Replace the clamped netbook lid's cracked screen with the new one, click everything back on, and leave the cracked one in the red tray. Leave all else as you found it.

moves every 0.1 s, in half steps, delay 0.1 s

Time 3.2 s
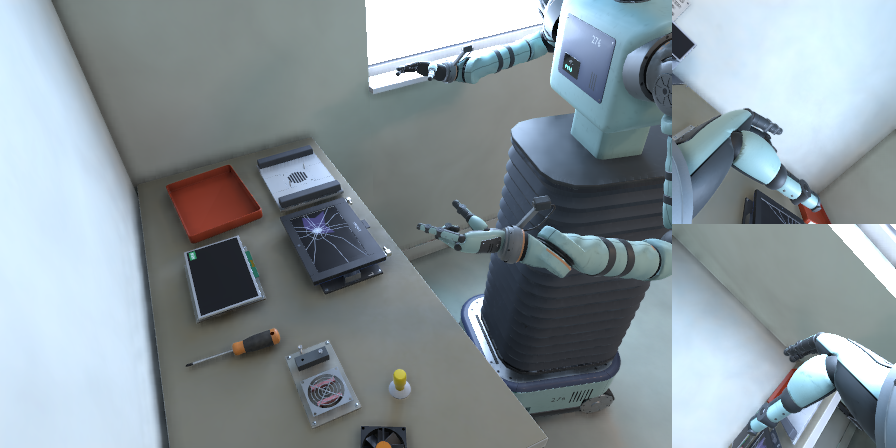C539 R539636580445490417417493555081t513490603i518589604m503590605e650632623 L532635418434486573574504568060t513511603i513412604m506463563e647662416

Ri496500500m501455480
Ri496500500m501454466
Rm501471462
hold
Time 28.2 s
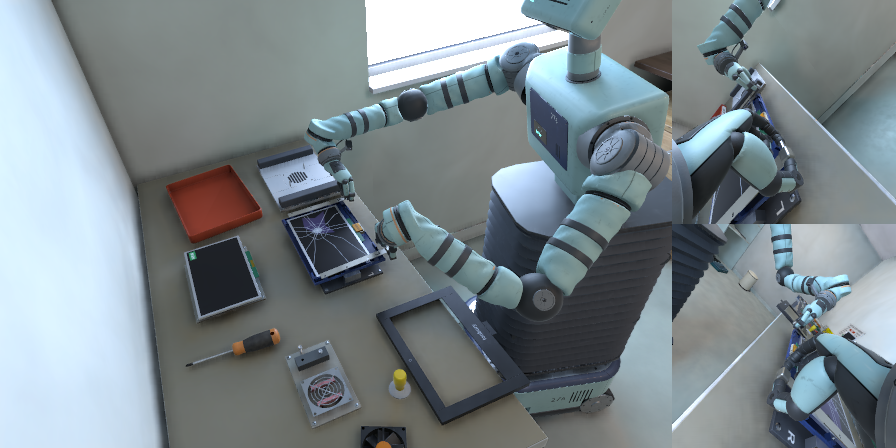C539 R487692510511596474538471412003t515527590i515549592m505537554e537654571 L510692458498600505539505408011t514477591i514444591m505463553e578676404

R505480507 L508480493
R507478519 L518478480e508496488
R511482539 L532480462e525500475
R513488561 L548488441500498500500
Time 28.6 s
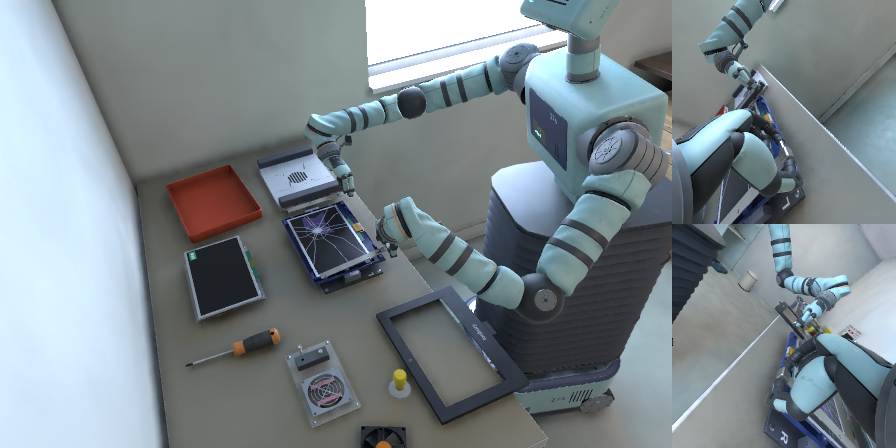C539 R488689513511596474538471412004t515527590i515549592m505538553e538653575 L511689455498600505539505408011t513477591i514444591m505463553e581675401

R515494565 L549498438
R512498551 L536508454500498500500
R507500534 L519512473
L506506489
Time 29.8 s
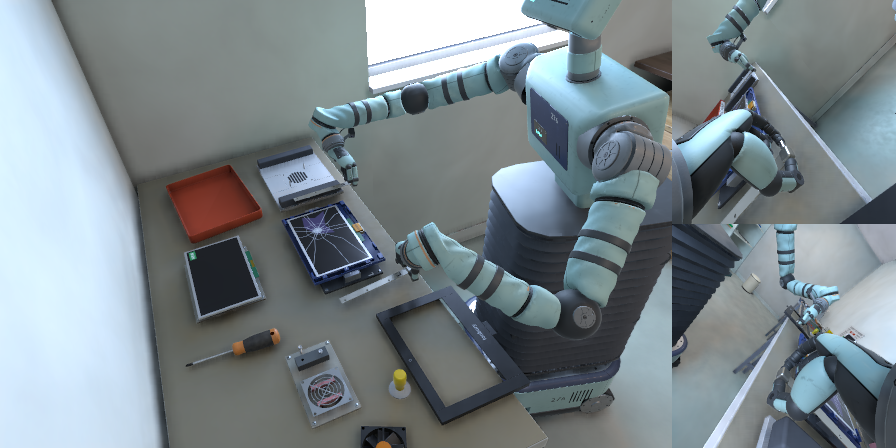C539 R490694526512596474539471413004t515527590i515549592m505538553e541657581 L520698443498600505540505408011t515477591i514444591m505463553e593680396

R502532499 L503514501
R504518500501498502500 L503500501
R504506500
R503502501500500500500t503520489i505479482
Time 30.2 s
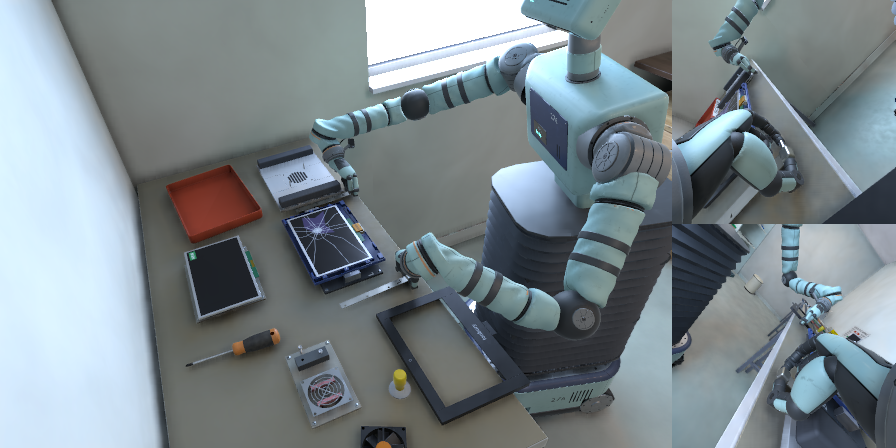C539 R490700526512596474541471413004t514527589i515549592m505538553e541658579 L520701443498600505539505408011t515477590i514444591m505462552e594681397

R503502501
hold
hold
Rt502516492i504483487 Lt501483492i504517491
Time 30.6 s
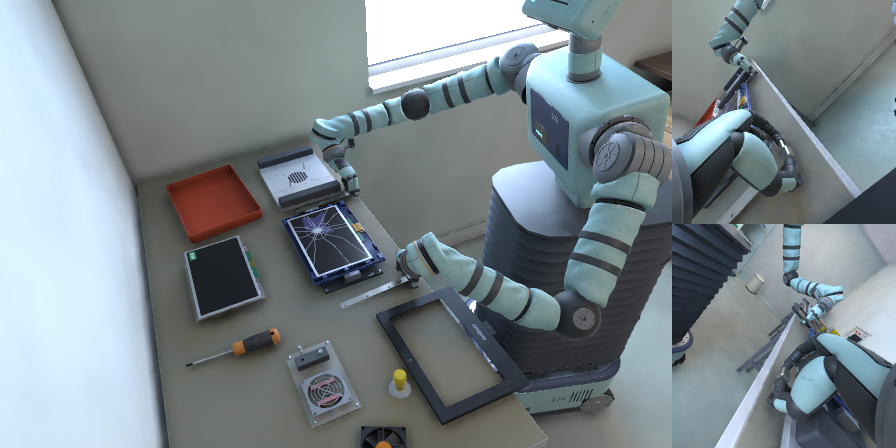C539 R490701526512596474541472413004t515527590i515549592m505538553e541658579 L520701443498600505539505408011t515477590i514444591m505462552e593682397

Rt501506498i501493497 Lt500494498i501507498
Rt500499500i500500501 Lt500501500i500500501
Ri500501500 Li500499500
Rt500498500i500501499 Lt500502500i500499499
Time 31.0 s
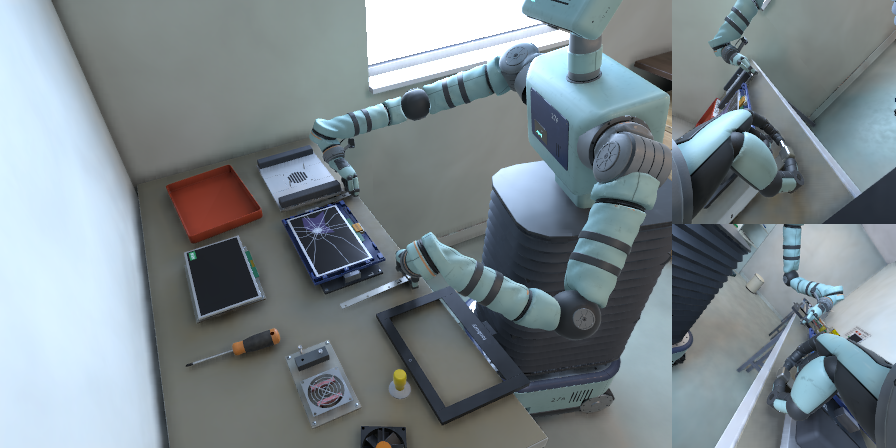C539 R490700526512596474541472413005t514527590i515552593m505538553e541658579 L521701443498600505539505408014t515478591i514441593m505462552e593682397

Rt500497500i500501499 Lt500503500i500499499
Rt500493502i500505499m500500502 Lt499506500i499496499m500500502
Rt499486501i499512498m500499505 Lt498509499i499493499m500501505
Rt498482501i498513498m500498506 Lt499506500i500495500m500500506
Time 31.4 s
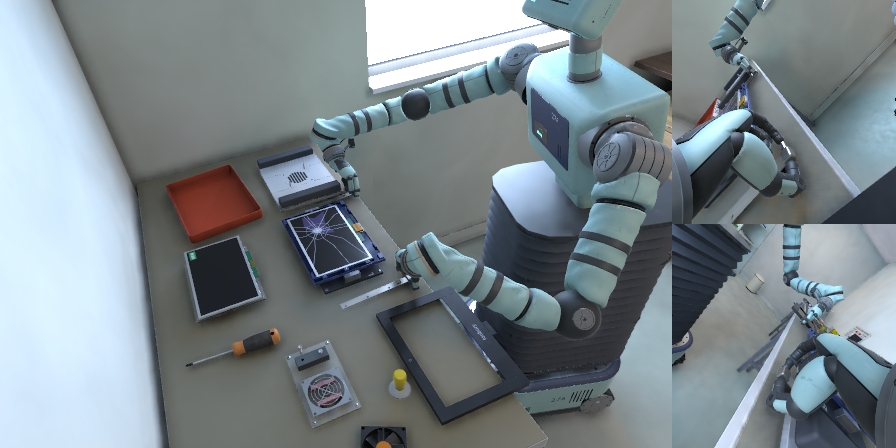C539 R490700525512596474541472413010t514525589i515557592m505537554e541658579 L521701442498600505539505408021t514484590i514437591m505463554e593681397

Rt498482500i499508499m500499506 Lm500500505
Rt499484500i500502501m500500505 Lm500500505
Ri500499501 Lt500499500m500501504
Rt500488499
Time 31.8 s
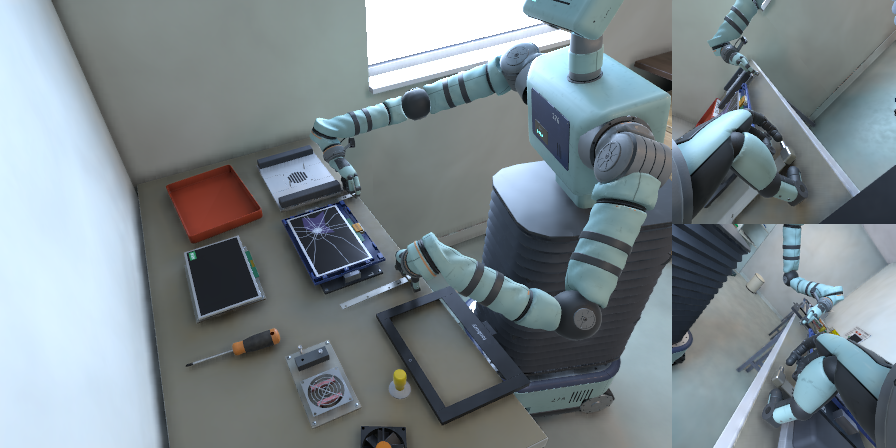C539 R490700525512596475541472413023t513515590i514565591m505536561e541658579 L521701442498600505539505408025t513487591i514435591m505463560e593681397

Rm500500501
Rt501489498 Lm500500501
hold
Rt502489498
hold
Rt503490497
Rt503491497
Rt504491497
hold
Rt504493496
Rt503493496
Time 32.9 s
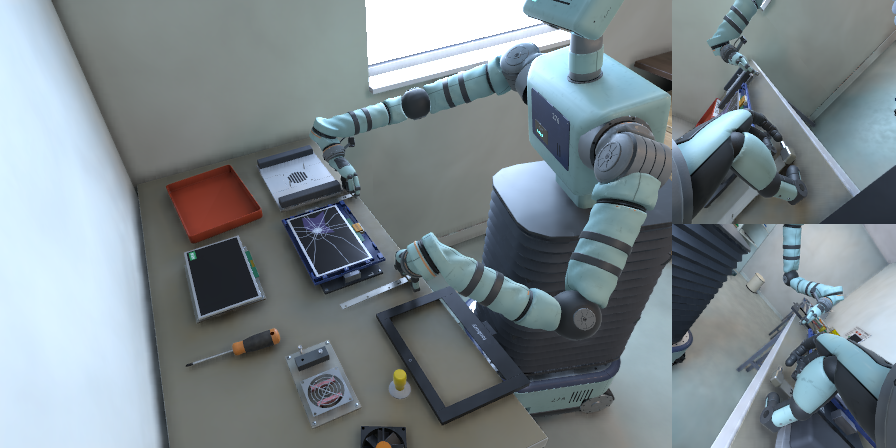C539 R490699525511596475541472413027t514511591i513564592m505536562e541658579 L521701442498600505539505408024t513486590i514435592m505464562e593682397

Rt503494496
Rt503494496
hold
Rt503495496
R504508505 L501496502
R504496505 L501484502
R504482505t504495496 L501468502
R503464503 L501452502
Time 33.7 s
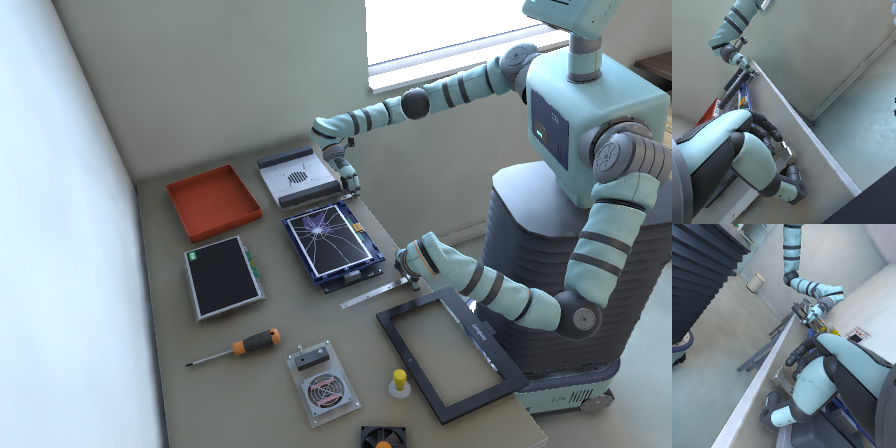C539 R490699526512596475541472413027t516511590i513564592m505536562e541658580 L520699443498600505539505408024t513486590i514435592m505464562e593680396

R504450500t499502499 L500442506
R504448500t498504500 L483448528
R503456501t497503500 L463460553
R503476501t498502500 L447478572e429490556
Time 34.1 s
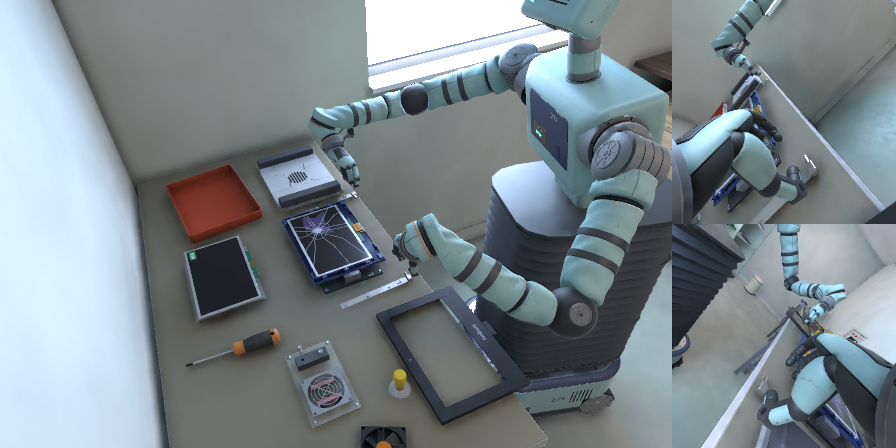C539 R490689526512596474540472413025t516513590i513564592m505536562e540654583 L517689447498600505539505408024t513486590i514435592m505464562e584674396

R503490501 L440492584498500501500e429496571
R503496501t499501500 L440498588498500501500e431494576
L440498588e434488579
L439498586e440482582
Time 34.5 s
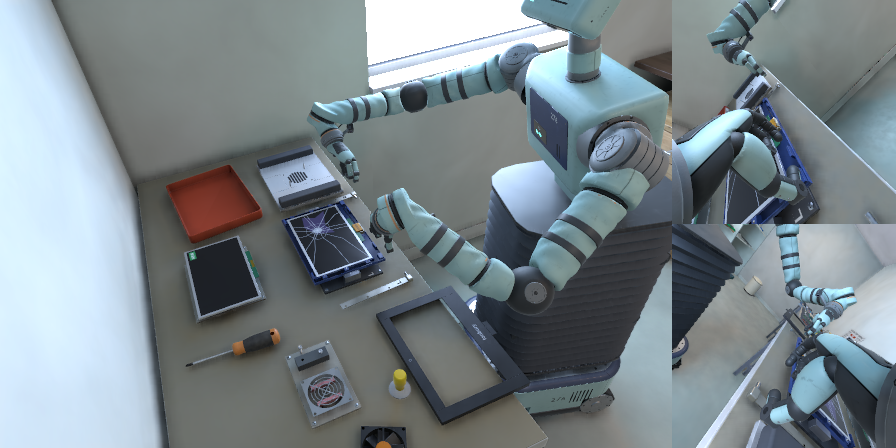C539 R490688526512596474540471413023t514515590i513564592m505536562e540654583 L504687465499600504539504408024t513486590i514435592m505464562e569672412

L442498583e446478581
L458510562498500501500e464486566
L475518540
L489514517
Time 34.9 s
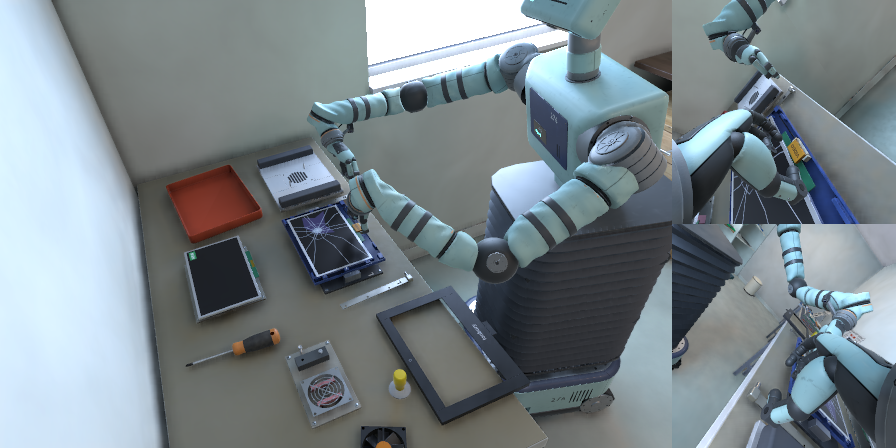C539 R490688526512596474540471413023t514515590i513564592m505536562e540654583 L493689480500600503539503408024t513486590i514435592m505464562e561668426

hold
hold
hold
L502498499
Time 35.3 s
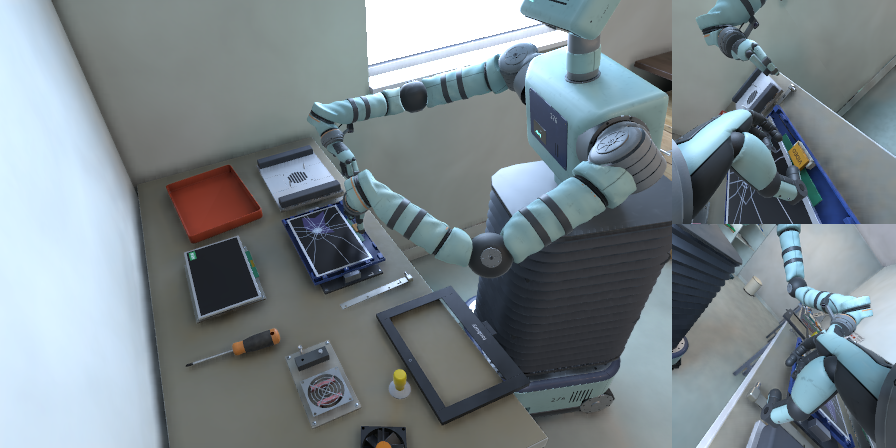C539 R490688526512596474540471413023t514515590i513564592m505536562e540654583 L492690482499600503539503408024t513486590i514435592m505464562e561669426

hold
hold
R503498497
hold
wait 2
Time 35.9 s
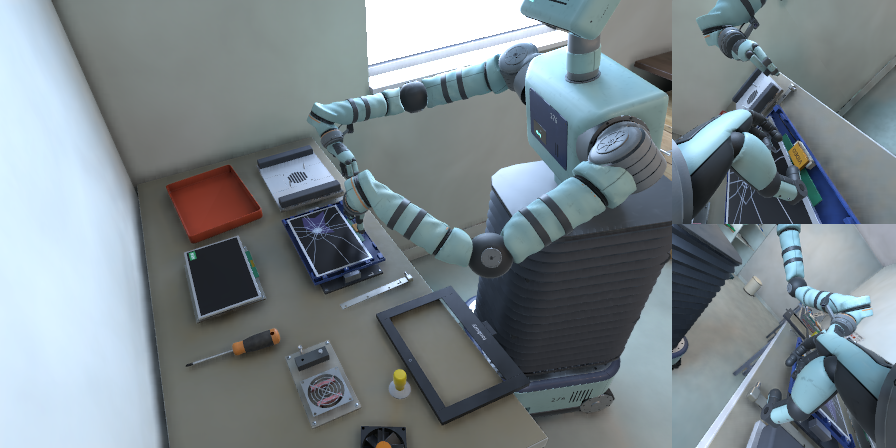C539 R490688526512596474540471413023t514515590i513564592m505536562e540654583 L492690482499600503539503408024t513486590i514435592m505464562e561669426

L503512501
L503528501
L502526499
L502516499
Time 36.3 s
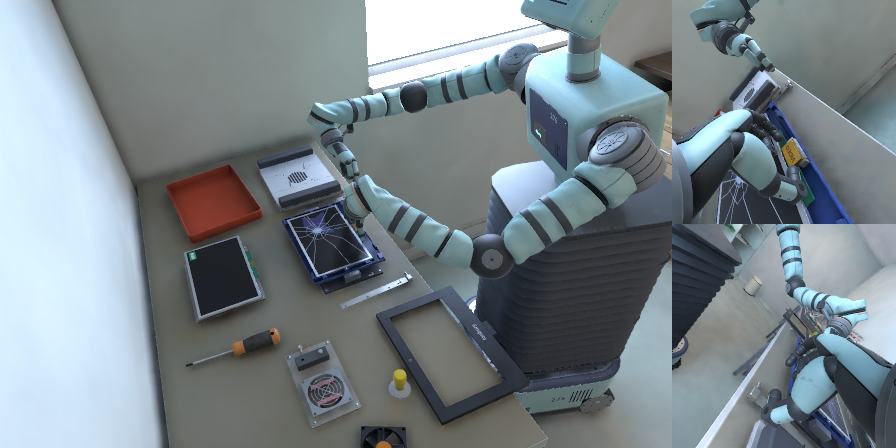C539 R490688526512596474540471413023t514515590i513564592m505536562e540654583 L492695482499600503539503408024t513486590i514435592m505464562e562670427

hold
Lt500501501
L502502499
R502496499
Lt501499501i500503500
Lt501496501i500505500
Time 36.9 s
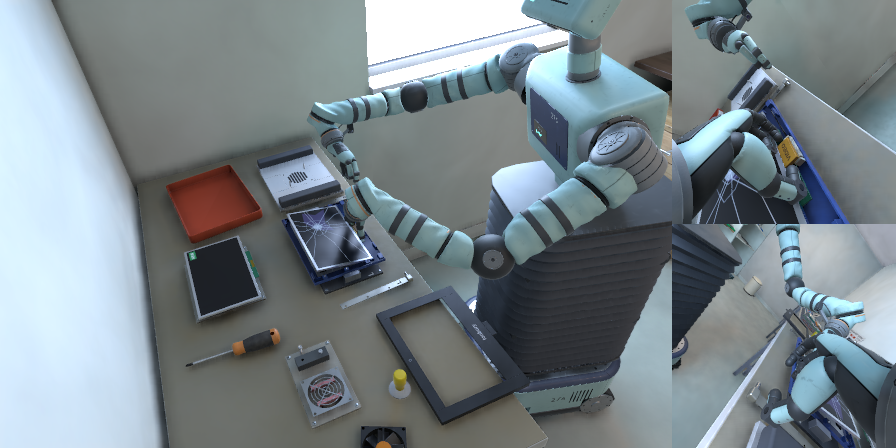C539 R490688526512596474540471413023t514515590i513564592m505536562e540654583 L492696482499600503539503408023t513485590i514435592m505464562e562671427

Li500505500
Li500505500
Li500505500
Li500505500
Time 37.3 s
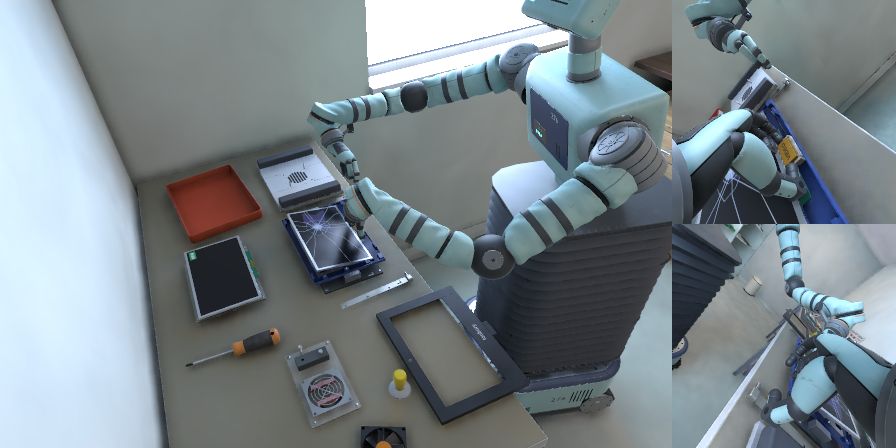C539 R490688526512596474540471413023t514515590i513564592m505536562e540654583 L492696482499600502539503408018t514483590i514441592m505464562e562671427

Lt500497500i501505500
Lt500496501i500500499
Lt500499500i500501499
Lt500497499i501505498m500500499
Lt500494499i501509497m500500497
Lt500492498i502511496
Lm500500497
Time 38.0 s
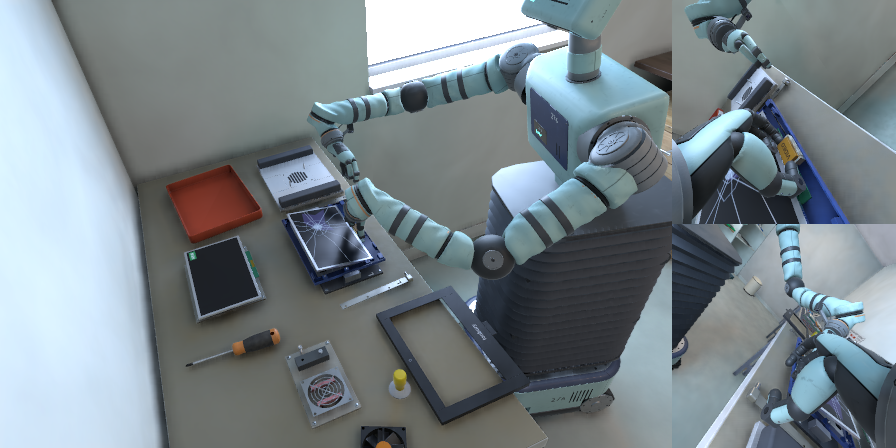C539 R490688526512596474540471413023t514515590i513564592m505536562e540654583 L492696482499600503539503408015t514481590i514443591m505464561e562671427

Lt501491498m500500497
hold
L503496501m500500497
L503490501
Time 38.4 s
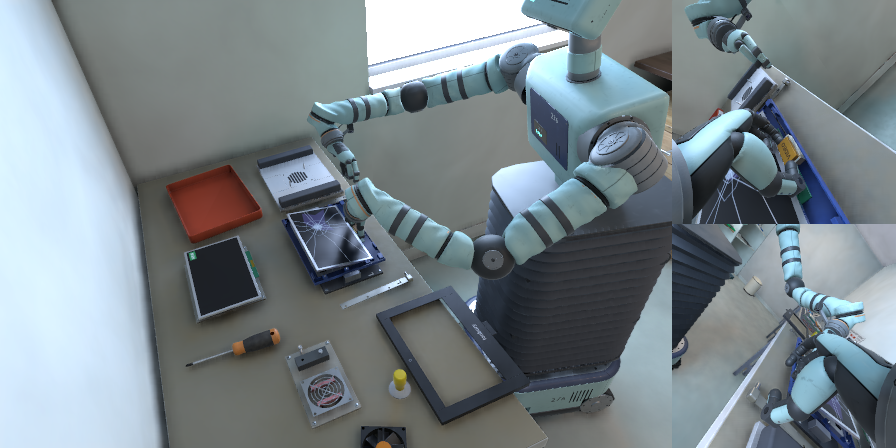C539 R490688526512596474540471413023t514515590i513564592m505536562e540654583 L492696481499600502539503408014t514480590i514443592m505463557e562671427

L503488501
L503486501t500492497m500500498
L503486501
L503486501
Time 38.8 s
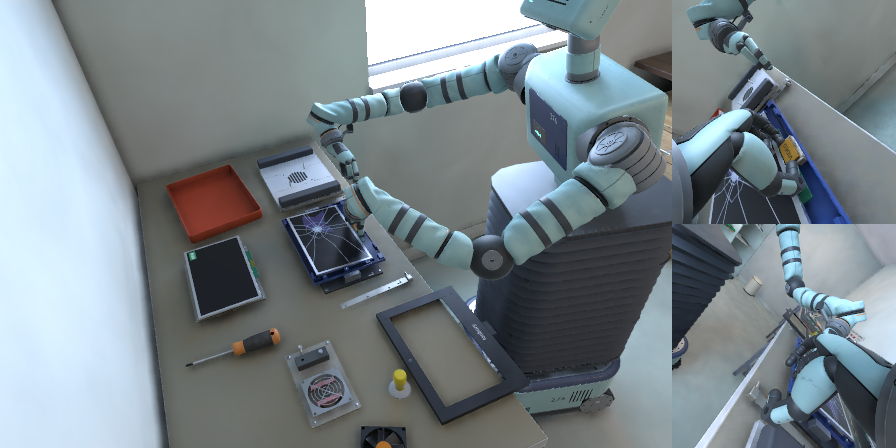C539 R490688526512596474540471413023t514515590i513564592m505536562e540654583 L492694482499600503539503408014t514480591i515444592m505463555e562670427

L502490499m500499498
L502490499
L502490499
L504490499
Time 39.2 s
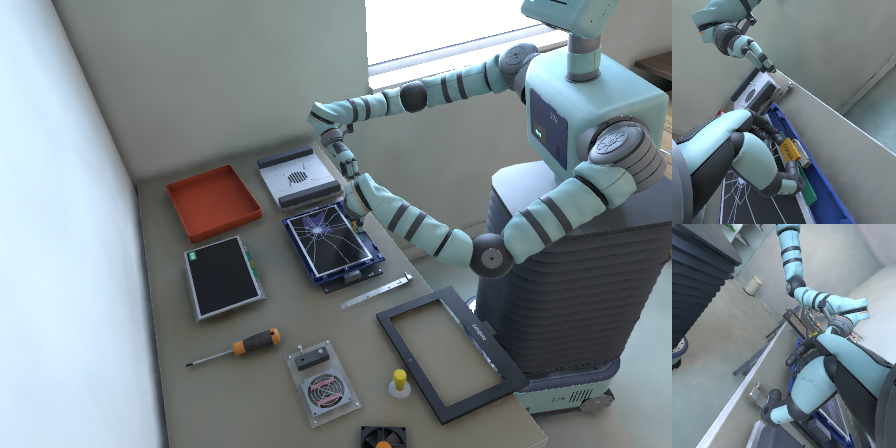C539 R490688526512596474540471413023t514515590i513564592m505536562e540654583 L492692482499600503539503408014t514480591i515444592m505463553e561669427

L504490499
L502490499
hold
hold
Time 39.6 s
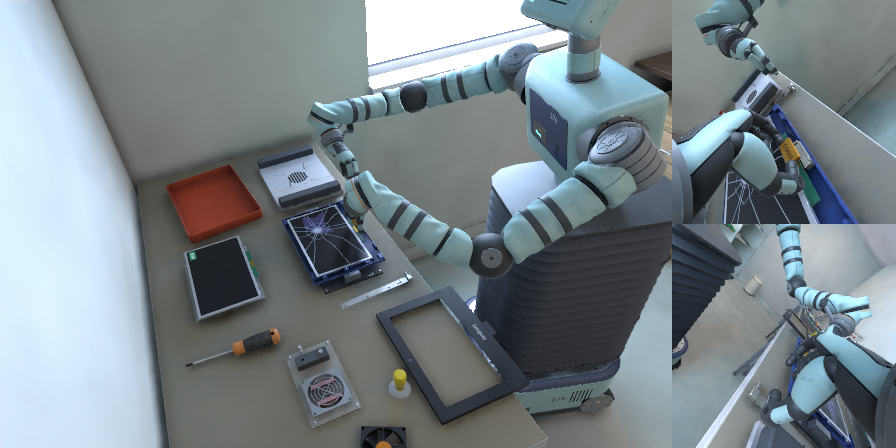C539 R490688526512596474540471413023t514515590i513564592m505536562e540654583 L492691482499600503539503408014t514480591i515444592m505462553e561669426

hold
L495484483500494500500t500493497i501508497
L487474460501488502500t500494497
L476482434501480502500t500495498i501507498
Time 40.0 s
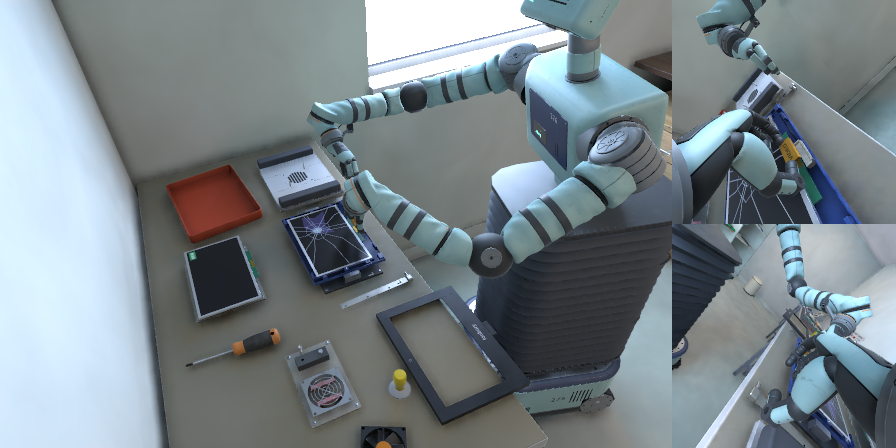C539 R490688526512596474540471413023t514515590i513564592m505536562e540654583 L490689479499600503542503409014t514480591i514444592m505462553e561667424

L466492412500474500500
L459496402500470500500t500496498i501506498
L459498400500470500500
L461496401500470500500
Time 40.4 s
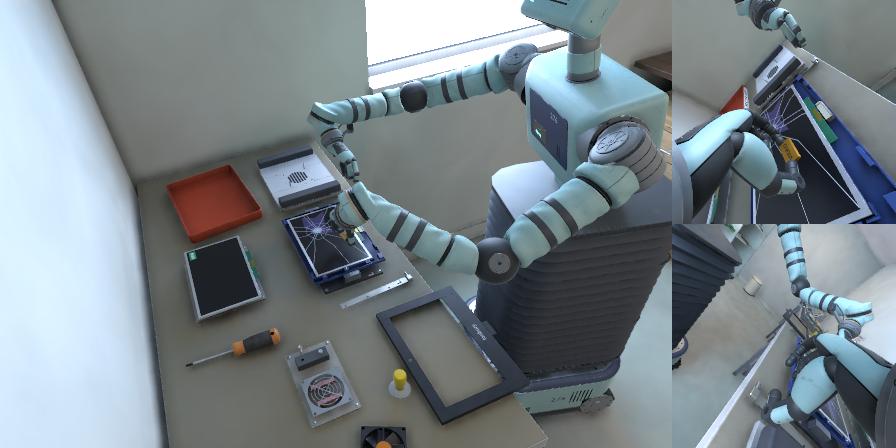C539 R490688526512596474540471413023t514515590i513564592m505536562e540654583 L482688460498600503559503419014t514480591i514443592m505462553e562664417

L462496403498470501500t500497498
L459498402498468501500
L459498402498468501500
L462504409499472503500
